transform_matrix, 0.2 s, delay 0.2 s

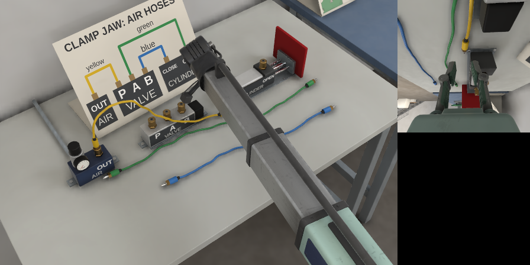R 662 -633 78, -20 -34 -92, 87 -50 -1, 32. Base. Camera 275 304 1097, 30 -58 -76, -91 -42 -3
matrix: 0.457 0.865 -0.205 0.662 0.797 -0.501 -0.336 -0.633 -0.394 -0.009 -0.919 0.078; gripper: 0.032
base: 0.000 0.000 0.000

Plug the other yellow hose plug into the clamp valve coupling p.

matrix: 0.506 0.834 -0.221 0.666 0.765 -0.552 -0.332 -0.635 -0.399 -0.001 -0.917 0.072
